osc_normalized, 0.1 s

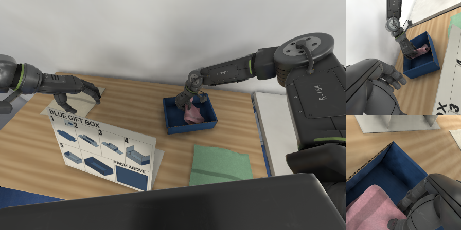R 504 -108 90, 1 -28 -96, -5 96 -28, 7, tips 16 22 105, 17 42 105, 3 42 106, -11 38 103, -23 70 92. L 381 228 332, 0 0 -100, -47 88 0, 55, tips 13 -5 104, 18 -73 105, 3 -73 105, -11 -74 102, -23 -74 92. Base. Head -6 57. Camera 123 -6 645, 53 -5 -84, -10 -99 0

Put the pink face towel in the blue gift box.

[0.000, 0.024, -0.036, 0.000, 0.000, 0.000, 0.99, 0.000, 0.000, 0.000, 0.000, 0.000, 0.000, 0.000, 0.000, 0.000, 0.000, 0.000, 0.000, 0.000, 0.000, 0.000, 0.000, 0.000, 0.000, 0.000, 0.000, 0.000, -0.38, 0.000, 0.000, 0.000, 0.000, 0.000, 0.000, 0.000, 0.000, 0.000, 0.000, 0.000, 0.000, 0.000, 0.000, 0.000, 0.000, 0.000, 0.000, 0.000, 0.000]
